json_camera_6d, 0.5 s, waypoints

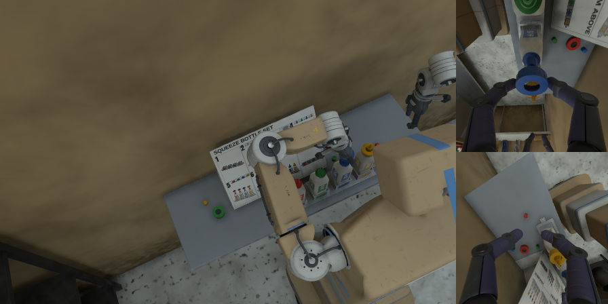R 628 -116 1343, 12 43 89, -11 90 -42, 28, tips 0 -22 146, 0 22 147. L 412 7 1346, 43 27 86, -40 -80 44, 42, tips 0 29 145, 0 -29 146. Base. Camera 2286, -13 -44 -89
{"right": {"position": [0.628, -0.116, 1.343], "rotation": [0.986, 0.046, -0.157, -0.109, 0.900, -0.421], "gripper": 0.028, "thumb": [0.000, -0.022, 0.146], "index": [0.000, 0.022, 0.147]}, "left": {"position": [0.412, 0.007, 1.346], "rotation": [-0.811, 0.534, 0.238, -0.398, -0.802, 0.445], "gripper": 0.042, "thumb": [0.000, 0.029, 0.145], "index": [0.000, -0.029, 0.146]}, "base": [0.000, 0.000, 0.000]}

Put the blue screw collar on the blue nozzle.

{"right": {"position": [0.628, -0.116, 1.343], "rotation": [0.986, 0.045, -0.158, -0.109, 0.901, -0.421], "gripper": 0.028, "thumb": [0.000, -0.023, 0.146], "index": [0.000, 0.021, 0.147]}, "left": {"position": [0.418, 0.028, 1.390], "rotation": [-0.811, 0.534, 0.238, -0.398, -0.802, 0.445], "gripper": 0.028, "thumb": [0.000, 0.006, 0.138], "index": [0.000, 0.005, 0.133]}, "base": [0.000, 0.000, 0.000]}
